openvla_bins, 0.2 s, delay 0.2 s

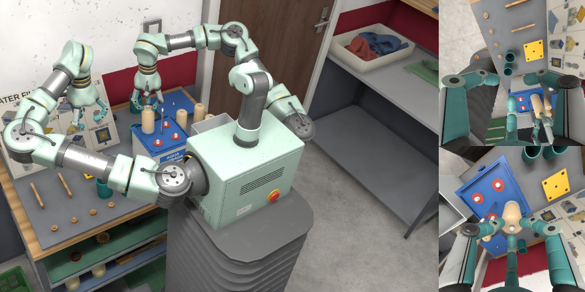R -255 -146 1533, -11 72 68, -90 -37 25, 30, tips 0 -22 147, 20 12 146, -20 12 147. L -416 -75 1340, -10 72 68, -76 -50 41, 43, tips 0 30 132, 26 -15 132, -26 -15 132. Base. Camera 2065, 11 -72 -68

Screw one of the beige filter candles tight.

128 128 128 121 174 172 20 128 131 126 124 125 126 131 126 126 128 128 128 128 128 128 78 128 128 128 128 128 128 128 128 128 128 128 128
